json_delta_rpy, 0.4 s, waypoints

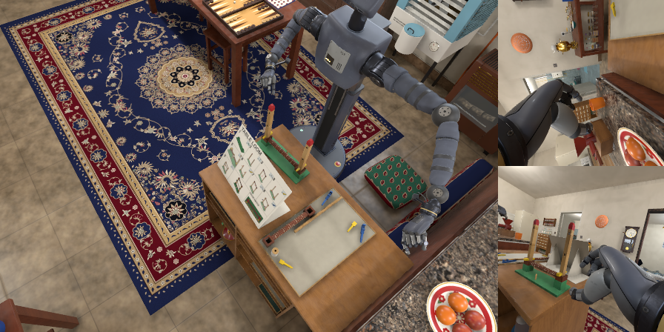R 319 -201 171, 41 71 -58, 69 18 71, 31, tips 15 15 124, 15 79 125, 7 44 74, -10 40 66, -21 39 60. L 512 822 327, 35 74 -57, -90 43 0, 34, tips 15 -13 125, 15 -80 126, 6 -43 74, -9 -40 66, -21 -39 60. Base. Camera 1243 646 1499, -34 -36 -87, -77 63 4

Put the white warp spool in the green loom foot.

{"right": {"position": {"x": -0.3, "y": -0.2, "z": 0.2}, "thumb": {"thumb_x": 0.0, "thumb_y": 0.1, "thumb_z": 0.0}, "index": {"index_x": 0.0, "index_y": -0.2, "index_z": 0.0}, "middle": {"middle_x": 0.0, "middle_y": 0.0, "middle_z": 0.1}, "ring": {"ring_x": 0.0, "ring_y": 0.0, "ring_z": -0.5}, "little": {"little_x": 0.2, "little_y": -0.1, "little_z": 0.0}}, "left": {"position": {"x": 0.1, "y": 0.1, "z": 0.0}, "index": {"index_x": 0.0, "index_y": -0.3, "index_z": 0.0}, "middle": {"middle_x": 0.0, "middle_y": 0.0, "middle_z": 0.1}, "ring": {"ring_x": 0.0, "ring_y": 0.1, "ring_z": 0.0}, "little": {"little_x": 0.0, "little_y": 0.4, "little_z": 0.4}}, "base": {"forward": 0.0, "left": 0.0, "turn_left": -2.4}}
